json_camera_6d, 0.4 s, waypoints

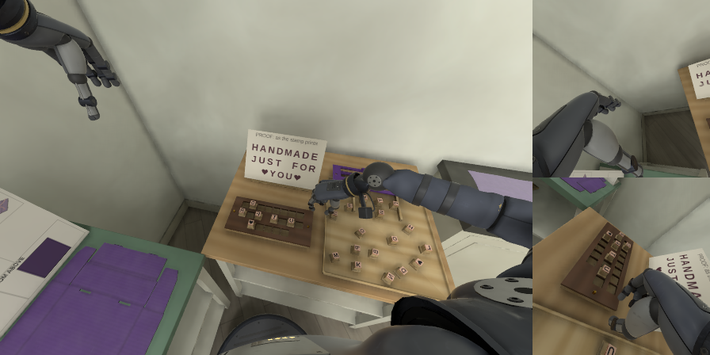R 178 107 675, 0 64 77, -95 -25 21, 17, tips 15 24 124, 15 70 126, 6 42 73, -10 41 65, -22 40 59. L -300 -151 375, 0 64 77, 21 75 -63, 96, tips 15 12 123, 21 -106 124, 4 -106 125, -13 -107 122, -28 -104 102. Base. Camera 665, 0 -64 -77
{"right": {"position": [0.178, 0.107, 0.675], "rotation": [-0.323, 0.728, -0.604, -0.946, -0.247, 0.208], "gripper": 0.017, "thumb": [0.015, 0.024, 0.124], "index": [0.015, 0.070, 0.126], "middle": [0.006, 0.042, 0.073], "ring": [-0.010, 0.041, 0.065], "little": [-0.022, 0.040, 0.059]}, "left": {"position": [-0.300, -0.151, 0.375], "rotation": [0.978, -0.161, 0.134, 0.210, 0.750, -0.627], "gripper": 0.096, "thumb": [0.015, 0.012, 0.123], "index": [0.021, -0.106, 0.124], "middle": [0.004, -0.106, 0.125], "ring": [-0.013, -0.107, 0.122], "little": [-0.028, -0.104, 0.102]}, "base": [0.000, 0.000, 0.000]}

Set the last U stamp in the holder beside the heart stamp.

{"right": {"position": [0.240, 0.110, 0.701], "rotation": [-0.389, 0.708, -0.589, -0.921, -0.298, 0.250], "gripper": 0.017, "thumb": [0.015, 0.024, 0.124], "index": [0.015, 0.069, 0.126], "middle": [0.006, 0.043, 0.074], "ring": [-0.010, 0.041, 0.066], "little": [-0.022, 0.040, 0.059]}, "left": {"position": [-0.301, -0.152, 0.375], "rotation": [0.978, -0.161, 0.135, 0.210, 0.750, -0.627], "gripper": 0.096, "thumb": [0.015, 0.012, 0.123], "index": [0.021, -0.106, 0.124], "middle": [0.004, -0.106, 0.125], "ring": [-0.013, -0.107, 0.122], "little": [-0.028, -0.104, 0.102]}, "base": [0.000, 0.000, 0.000]}
